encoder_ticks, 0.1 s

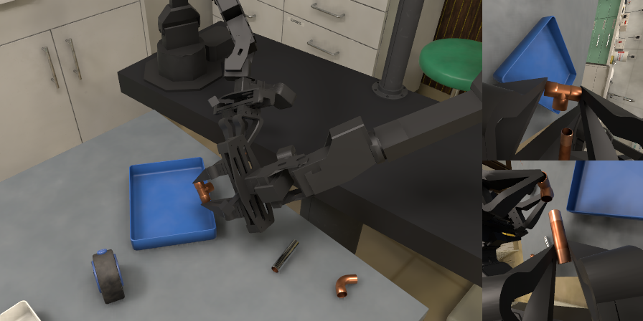R joints 67 9 115 117 -26 136, 320 -58 120, 60 43 -67, -9 -80 -59, 14. L joints 47 33 85 72 27 166, 425 -45 109, 18 -82 -54, -15 -56 81, 38. Camera 815 356 663, -58 -48 -66, -64 77 0
2813,2151,3362,3379,1751,3599,14,2577,2422,3016,2871,2359,3939,38

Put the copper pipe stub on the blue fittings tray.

2796,2140,3392,3317,1764,3588,4,2566,2427,2999,2784,2391,3944,28
